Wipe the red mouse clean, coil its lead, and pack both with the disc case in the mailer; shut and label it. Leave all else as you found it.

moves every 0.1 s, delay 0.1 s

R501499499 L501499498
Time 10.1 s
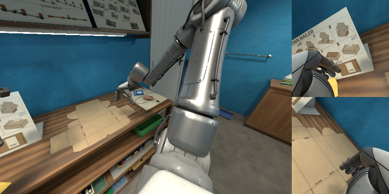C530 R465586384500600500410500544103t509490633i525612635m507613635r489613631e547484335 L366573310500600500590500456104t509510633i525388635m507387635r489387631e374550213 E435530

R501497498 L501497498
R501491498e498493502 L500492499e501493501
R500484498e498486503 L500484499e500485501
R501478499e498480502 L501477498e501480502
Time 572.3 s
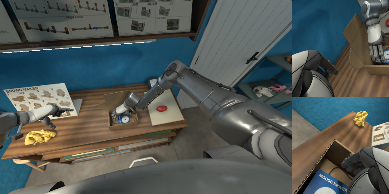C552 R452683341500600500402500478103t508484630i525618631m507618632r488619628e539573341 L378633314507599512450514415073t509510633i516388634m506453580r489457571e345537218 E490552

R524464499499510500500
R539472501499518500500
R552479501499524500500
R558483501500526500500
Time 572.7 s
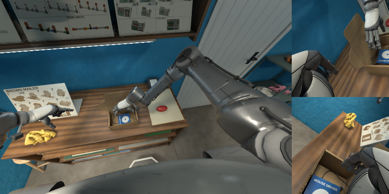C552 R461668341500600500400500493103t508484630i525618631m507618632r488619628e554561345 L378633314507599512450514415073t509510633i516388634m506453580r489457571e345537218 E490552

R559484501500527500500e569505489
R558486503500527500500
R556491507500527499500
R553499513499528499500
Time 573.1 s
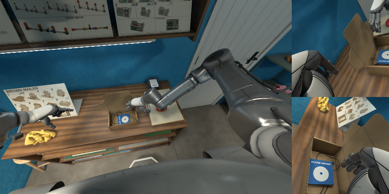C552 R485661341499600500405499532103t508484630i525618631m507618632r488619628e583564340 L377633314507599512450514415073t509510633i516388634m506453580r489457571e344537218 E490552

R550506519500528500500e541512479
R549512523500528500500e533513480
R548516525500528499500e528514481
R548517527500529499500e523515482
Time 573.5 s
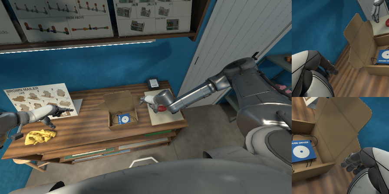C552 R506662349499600499426500567103t508484630i525618631m507618632r488619628e602568331 L377633314507599512450514415073t509510633i516388634m506453580r489457571e344537219 E490552

R548517527501529499500e519515483
R547517527501529499500e516513485
R547517527500529500500e512512487
R537514521500522500500e507510491
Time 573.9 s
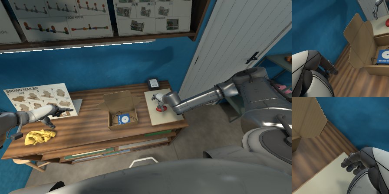C552 R525669361500600499460501592103t508484630i525618631m507618632r488619628e611573323 L377633314507599512450514415073t509510633i516388634m506453580r489457571e344537218 E490552

R519507510501511499500e503505496
R506502502e499502500
hold
hold
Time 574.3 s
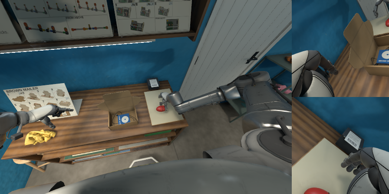C552 R535672366500600499479501598103t508484630i525618631m507618632r488619628e614576321 L377633314507599512450514415073t509510633i516388634m506453580r489457571e344537218 E490552

hold
hold
R500500499
hold
hold
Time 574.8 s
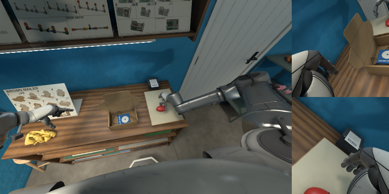C552 R535673366500600500479500598103t508484630i525618631m507618632r488619628e613576321 L377633314507599512450514415073t509510633i516388634m506453580r489457571e344537218 E490552

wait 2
Rt500501500i500499501
Rt500502502i500497502m500499501r500499501
Rt500504503i500495503m500497502r500497502
Rt501505503i500495503m500495503r500495503
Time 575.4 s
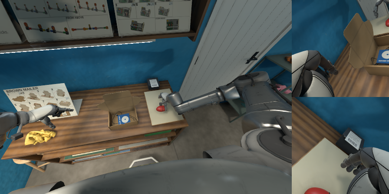C552 R535673366500600500479500598103t508485631i525617633m507618633r488619628e613576321 L377633314507599512450514415073t509510633i516388634m506453580r489457571e344537218 E490552

Rr500495503
hold
Rm500499500
hold
hold
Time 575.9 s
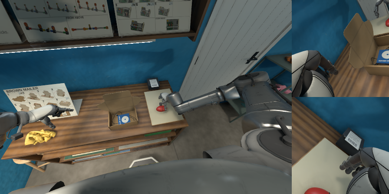C552 R535673366500600500479500598103t509490633i525612635m507613635r488613632e613576321 L377633314507599512450514415073t509510633i516388634m506453580r489457571e344537218 E490552

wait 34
R502510500t501506501i500494501m500496500r500497500
R503521500t501509501i500491501m500493500r500493500
R504526500t502511500i500489500m500490500r500490500
R504526501t501504500i500496500m500490500r500489500
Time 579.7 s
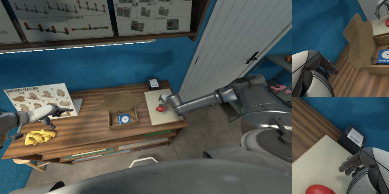C552 R535679366500600499479501598092t510497634i525605636m507608635r488608632e613579320 L377633314507599512450514415073t509510633i516388634m506453580r489457571e344537218 E490552

R503525500t501503500i500497500m500495500r500496500e493516498
R502522500t500502500m499500500r500497500e493514499
R502519499t500508500i500495500m500501500e494514498
R502516499t500501500i500500499m500498500r500500499e495512497
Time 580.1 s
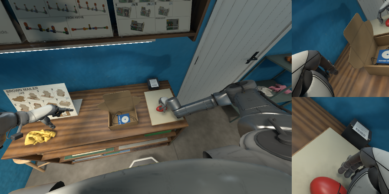C552 R536689367500600499479501598082t511502634i525600636m506602635r488601632e610586319 L377633314507599512450514415073t509510633i516388634m506453580r489457571e344537218 E490552

R501509499t500502500i500501500m500499500r500499500
R501503499t500498500i500501500m500497500
Ri500499500
Rt500501500r500499500
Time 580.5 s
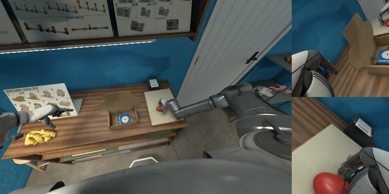C552 R536693367500600500479501598079t511504634i525600636m506599635r488600632e609589318 L377633314507599512450514415073t509510633i516388634m506453580r489457571e344537218 E490552

Rt501505500i500496500m500496500r500495500
Rt501508500i500493500m500493500r500492500
Rt502510500i500490500m500490500r500490500
Rt502511500i500489500m500489500r500489500
Rt502510500i500489500m500489500r500489500
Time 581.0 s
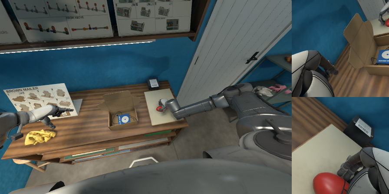C552 R536693367500600500479500598064t512511634i525592635m506592635r488592632e609590318 L377633314507599512450514415073t509510633i516388634m506453580r489457571e344537218 E490552

Rt500499500i500498500m500497500r500495500
Rt500506500i500497500r500498500
Rt501516498i499493499m500499499
Rt501522497i499490499m500496499
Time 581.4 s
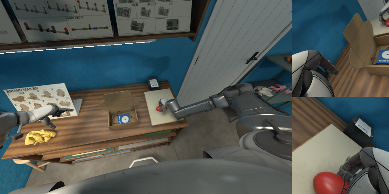C552 R536693367500600500479500598054t513515634i525586635m506585635r489583632e609589318 L377633314507599512450514415073t509510633i516388634m506453580r489457571e344537218 E490552

Rt501519497m500494499
Rt501521496i499485498m500490498r500497500
Rt501520496r500496500
Rt501521496
Rt501522496r500497499
Rt501522496m500492499r500497499
Rt501522496
Rt501522496
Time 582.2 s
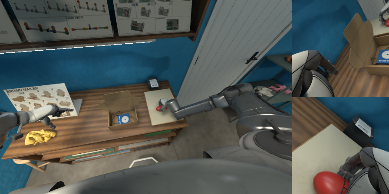C552 R536693367500600500479500598050t513518634i525585635m506584635r488581631e609590318 L377633314507599512450514415073t509510633i516388634m506453580r489457571e344537218 E490552

Rt501523495
Rt501523495r500498500
Rt501523495
Rt501522496
Rt501522496
Rt501522496
Rt501522496
Rt501522496
Rt501522496
Rt501522496
Rt501522496
R501495499t501522496
R501486499t501522496
R501475500t501522496
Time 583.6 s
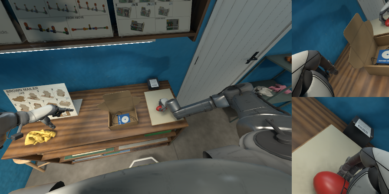C552 R536691367500600500479500598050t513518634i525585635m506584636r488581632e609589318 L377633314507599512450514415073t509510633i516388634m506453580r489457571e344537218 E490552

R501465500t501522496e508475506
R499460498t501522496e507471508
R494460496t501522496e505473508
R485466490t501522496e498482509
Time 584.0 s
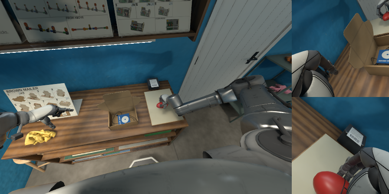C552 R536677367500600500479500598050t513518634i525585635m506584636r488581632e613580320 L377633314507599512450514415073t509510633i516388634m506453580r489457571e344537218 E490552

R471475483t501522496e486495512
R459484476t501522496e476506515
R452488472500499500500t501522496e469513516
R451490471t501522496e464514517
